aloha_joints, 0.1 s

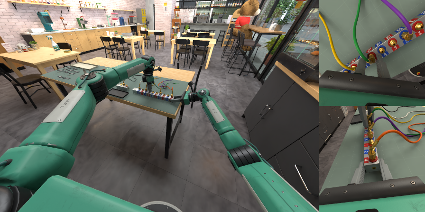R joints 57 4 -36 57 -91 65 -61, 767 90 20, 12 92 -38, 99 -13 0, 35. L joints 93 24 -91 46 -88 92 -33, 798 280 50, -1 0 -100, -81 -58 0, 24. Torso joints 477. Camera 139 23 475, 74 20 -64, 26 -97 0
[1.618, 0.422, -1.590, 0.797, -1.541, 1.603, -0.571, 0.22, 0.991, 0.064, -0.632, 0.991, -1.589, 1.127, -1.058, 0.32, 0.477]

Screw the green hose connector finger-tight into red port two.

[1.617, 0.419, -1.589, 0.793, -1.541, 1.603, -0.496, 0.27, 0.993, 0.062, -0.632, 0.986, -1.587, 1.131, -1.062, 0.22, 0.477]
